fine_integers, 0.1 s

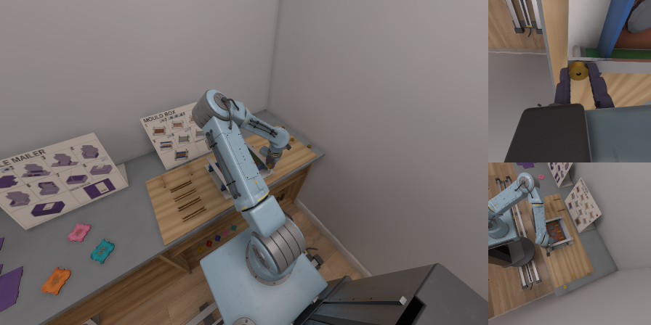R 378 -276 94, 0 0 -100, 97 25 0, 25. Base. Head -33 49. Camera 5 142 747, 55 -36 -76, -55 -84 0
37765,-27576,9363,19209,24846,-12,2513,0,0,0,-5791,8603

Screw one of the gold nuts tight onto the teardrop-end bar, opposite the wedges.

37696,-27046,9364,24026,20233,-11,1591,1,-24,0,-5780,8603
